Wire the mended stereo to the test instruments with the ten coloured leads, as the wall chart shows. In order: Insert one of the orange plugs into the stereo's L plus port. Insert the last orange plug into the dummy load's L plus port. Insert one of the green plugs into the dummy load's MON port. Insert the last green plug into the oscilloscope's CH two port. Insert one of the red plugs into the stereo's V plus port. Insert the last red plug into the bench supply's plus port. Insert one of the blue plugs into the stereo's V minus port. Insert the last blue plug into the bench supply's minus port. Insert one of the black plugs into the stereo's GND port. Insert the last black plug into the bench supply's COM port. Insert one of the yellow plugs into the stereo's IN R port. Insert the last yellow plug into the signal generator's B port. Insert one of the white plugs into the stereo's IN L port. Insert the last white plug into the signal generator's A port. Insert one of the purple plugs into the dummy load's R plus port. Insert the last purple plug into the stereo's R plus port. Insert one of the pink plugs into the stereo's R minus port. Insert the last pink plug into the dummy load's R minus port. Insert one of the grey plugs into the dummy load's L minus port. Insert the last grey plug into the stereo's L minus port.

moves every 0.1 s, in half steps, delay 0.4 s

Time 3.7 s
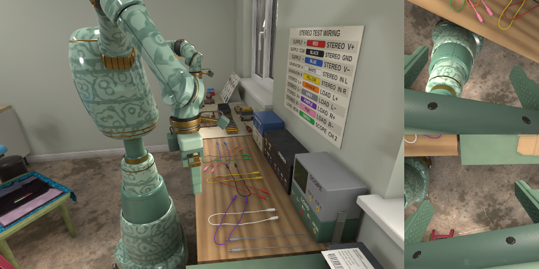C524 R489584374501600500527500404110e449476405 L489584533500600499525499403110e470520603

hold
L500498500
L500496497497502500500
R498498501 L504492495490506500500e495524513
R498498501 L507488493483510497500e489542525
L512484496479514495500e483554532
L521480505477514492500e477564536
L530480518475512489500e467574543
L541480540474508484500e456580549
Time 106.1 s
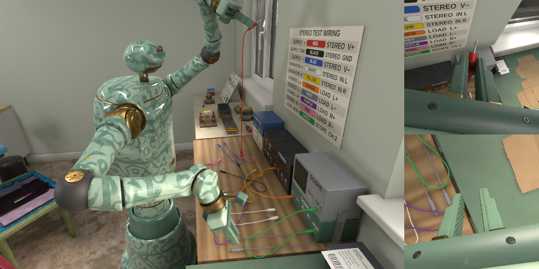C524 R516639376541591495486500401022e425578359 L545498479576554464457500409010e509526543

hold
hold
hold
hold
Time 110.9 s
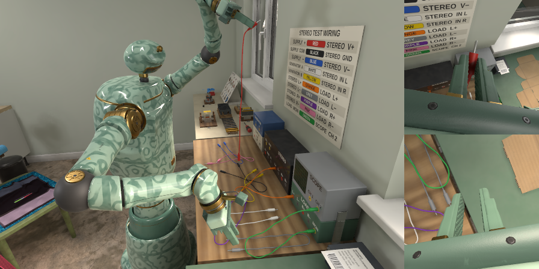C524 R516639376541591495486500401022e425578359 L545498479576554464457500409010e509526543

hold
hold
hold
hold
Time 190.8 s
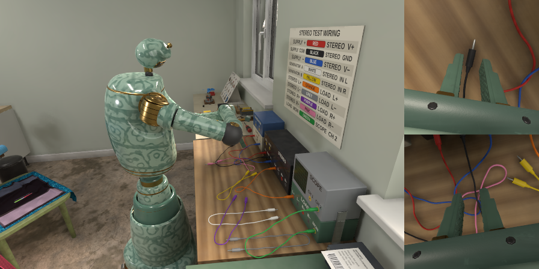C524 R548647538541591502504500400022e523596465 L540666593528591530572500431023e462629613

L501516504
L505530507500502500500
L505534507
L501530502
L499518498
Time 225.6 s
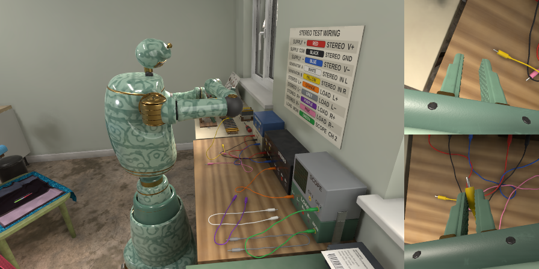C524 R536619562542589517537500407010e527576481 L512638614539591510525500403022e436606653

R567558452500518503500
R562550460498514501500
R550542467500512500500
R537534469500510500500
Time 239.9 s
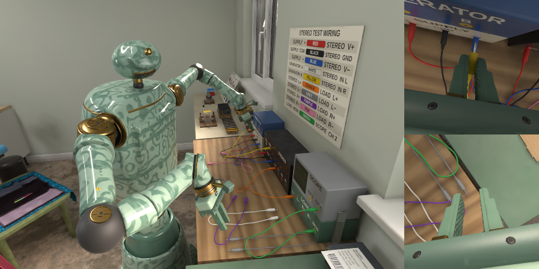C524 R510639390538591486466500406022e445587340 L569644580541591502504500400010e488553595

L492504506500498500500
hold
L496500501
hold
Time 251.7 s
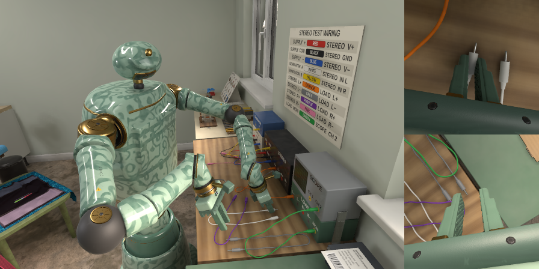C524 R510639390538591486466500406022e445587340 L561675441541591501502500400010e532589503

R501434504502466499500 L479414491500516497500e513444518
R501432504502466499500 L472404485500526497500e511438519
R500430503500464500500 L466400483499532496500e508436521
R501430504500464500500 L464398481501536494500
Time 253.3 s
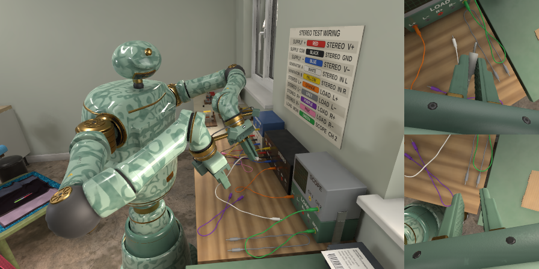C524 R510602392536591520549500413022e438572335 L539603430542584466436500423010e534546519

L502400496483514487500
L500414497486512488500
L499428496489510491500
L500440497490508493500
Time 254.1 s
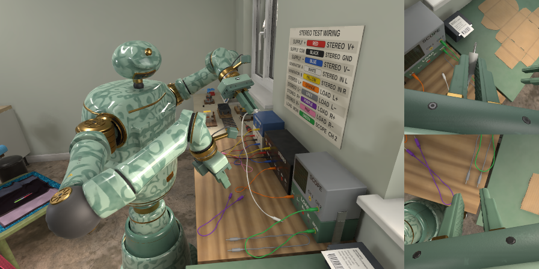C524 R510602392535591522552500415022e438572335 L537559427544566439418500442010e530535531

L499442498490508493500
L499442498488508494500
L499428498485510493500
L500412497484512492500
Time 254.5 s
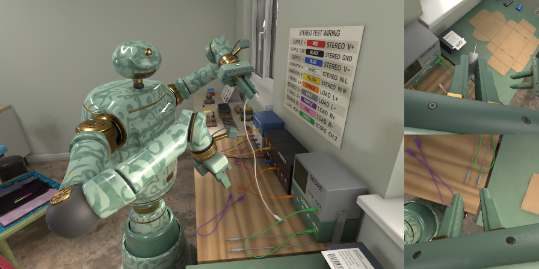C524 R510602392535591522552500415022e438572335 L537546427542558430415500448010e529534533

L498398497481514491500
L497390495480514490500
L498388497477514489500
L498394497479514491500
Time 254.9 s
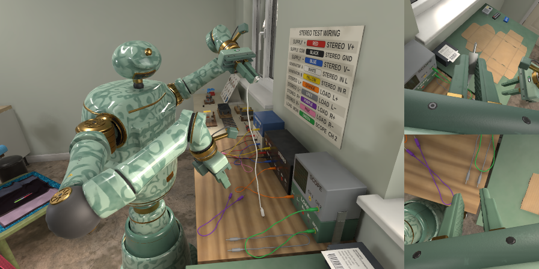C524 R510602392535591522552500415022e438572335 L536534426540550424412500453010e528533535

L497416500483512493500
L497444500488508497500
L499472498
L500490500
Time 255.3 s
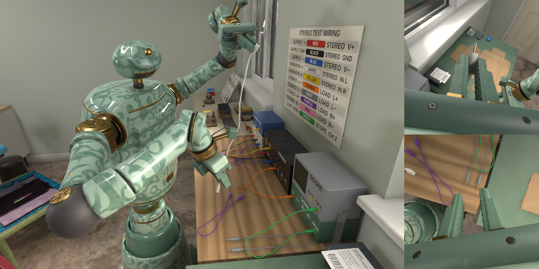C524 R510602392535591522552500415022e438572335 L536511425535536414407500463010e527531533

L498498501499500498500
L498500501
hold
hold
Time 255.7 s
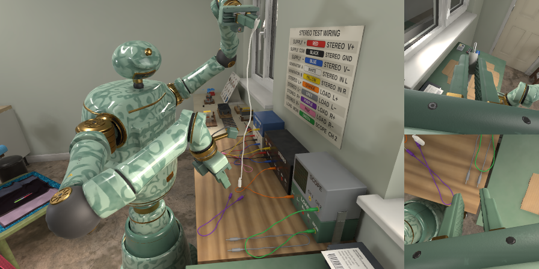C524 R510602392535591522552500415022e438572335 L536498425530527409405500469010e527529531

hold
hold
hold
hold
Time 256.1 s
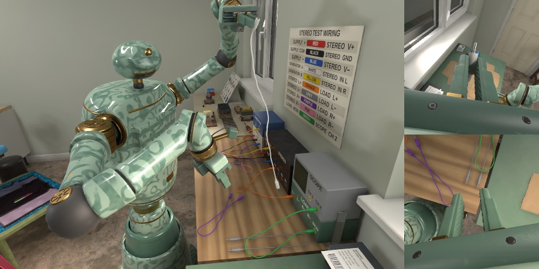C524 R510602392535591522552500415022e438572335 L536497425530526408405500469010e527529531

hold
hold
hold
hold
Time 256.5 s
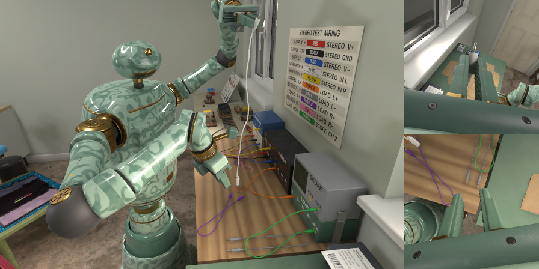C524 R510602392535591522552500415022e438572335 L536497425530526408405500469010e527529531

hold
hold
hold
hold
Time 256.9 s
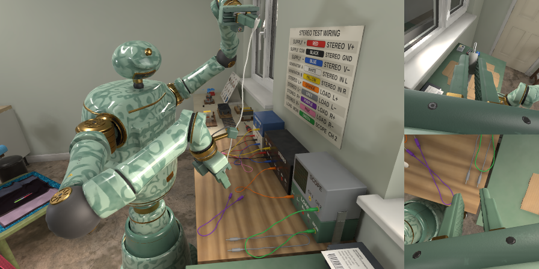C524 R510602392535591522552500415022e438572335 L536497425530526408405500469010e527529531

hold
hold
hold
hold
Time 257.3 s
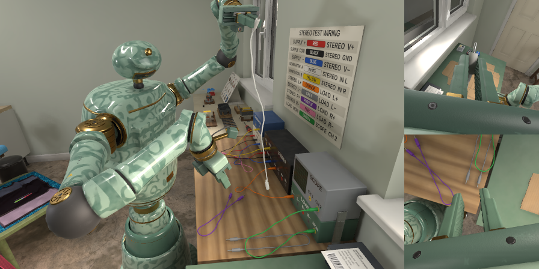C524 R510602392535591522552500415022e438572335 L536497425530526408405500469010e527529531

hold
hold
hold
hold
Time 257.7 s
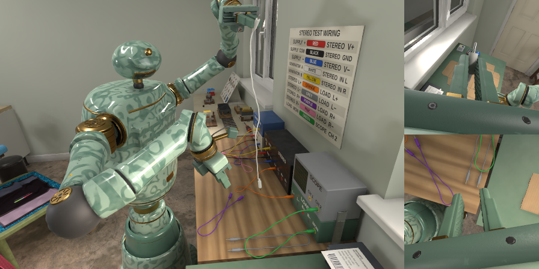C524 R510602392535591522552500415022e438572335 L536497425530526408405500469010e527529531

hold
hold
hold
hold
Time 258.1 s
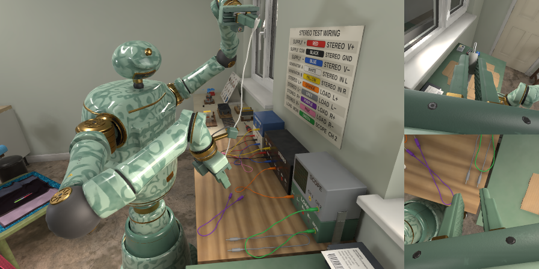C524 R510602392535591522552500415022e438572335 L536497425530526408405500469010e527529531

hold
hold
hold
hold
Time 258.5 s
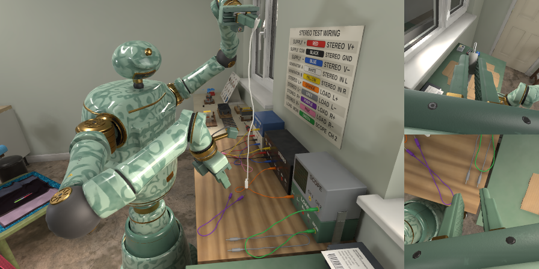C524 R510602392535591522552500415022e438572335 L536497425530526408405500469010e527529531

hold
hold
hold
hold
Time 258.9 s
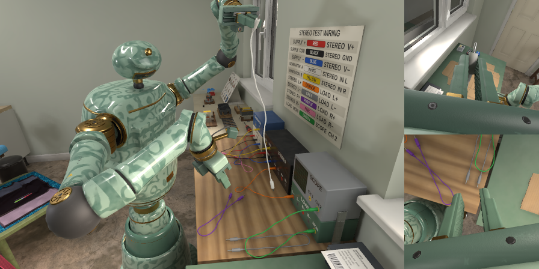C524 R510602392535591522552500415022e438572335 L536497425530526408405500469010e527529531

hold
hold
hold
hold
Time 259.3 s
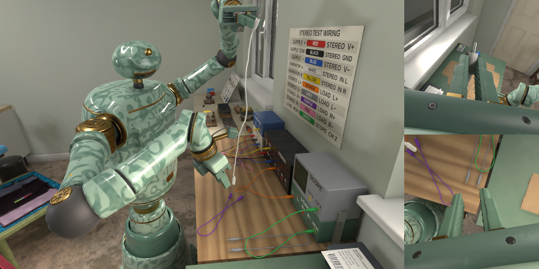C524 R510602392535591522552500415022e438572335 L536497425530526408405500469010e527529531

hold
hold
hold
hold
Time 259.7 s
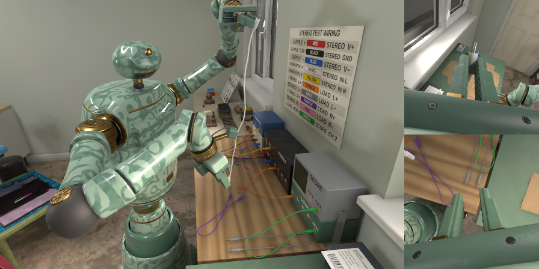C524 R510602392535591522552500415022e438572335 L536497425530526408405500469010e527529531

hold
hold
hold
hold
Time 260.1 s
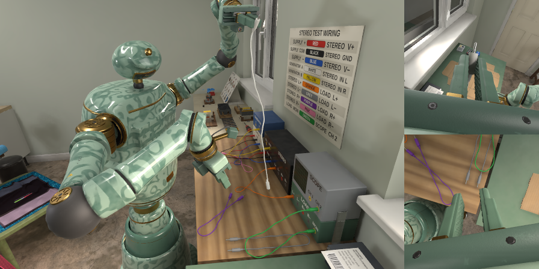C524 R510602392535591522552500415022e438572335 L536497425530526408405500469010e527529531

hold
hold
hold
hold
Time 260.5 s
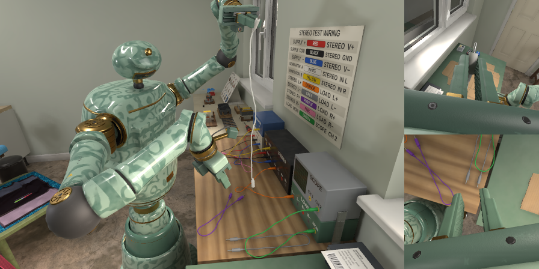C524 R510602392535591522552500415022e438572335 L536497425530526408405500469010e527529531

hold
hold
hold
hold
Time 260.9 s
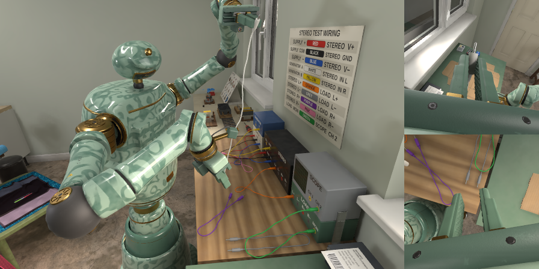C524 R510602392535591522552500415022e438572335 L536497425530526408405500469010e527529531

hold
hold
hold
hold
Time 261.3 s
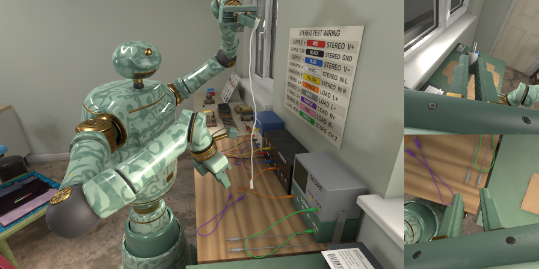C524 R510602392535591522552500415022e438572335 L536497425530526408405500469010e527529531

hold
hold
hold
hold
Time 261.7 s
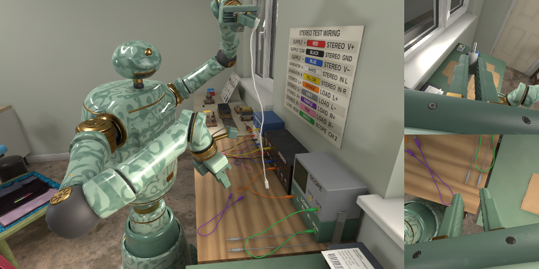C524 R510602392535591522552500415022e438572335 L536497425530526408405500469010e527529531

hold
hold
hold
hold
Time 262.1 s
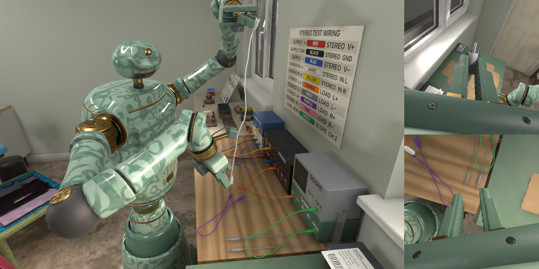C524 R510602392535591522552500415022e438572335 L536497425530526408405500469010e527529531

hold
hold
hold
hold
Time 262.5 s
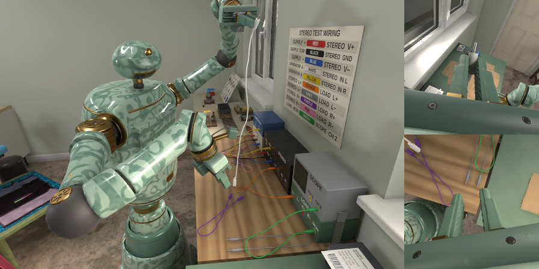C524 R510602392535591522552500415022e438572335 L536497425530526408405500469010e527529531

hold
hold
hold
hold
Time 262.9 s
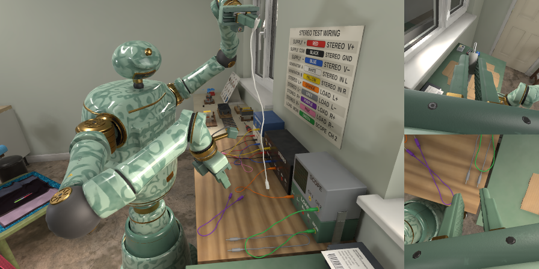C524 R510602392535591522552500415022e438572335 L536497425530526408405500469010e527529531

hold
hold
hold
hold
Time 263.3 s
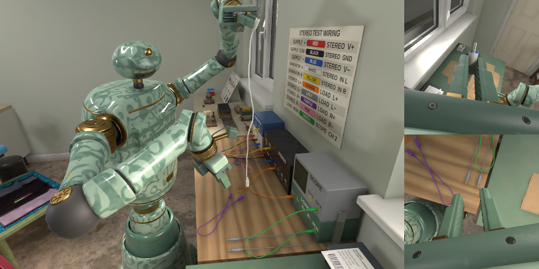C524 R510602392535591522552500415022e438572335 L536497425530526408405500469010e527529531

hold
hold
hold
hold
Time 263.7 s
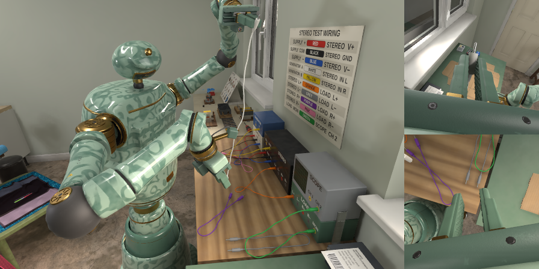C524 R510602392535591522552500415022e438572335 L536497425530526408405500469010e527529531

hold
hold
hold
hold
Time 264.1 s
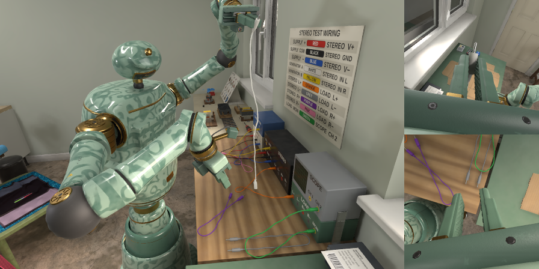C524 R510602392535591522552500415022e438572335 L536497425530526408405500469010e527529531

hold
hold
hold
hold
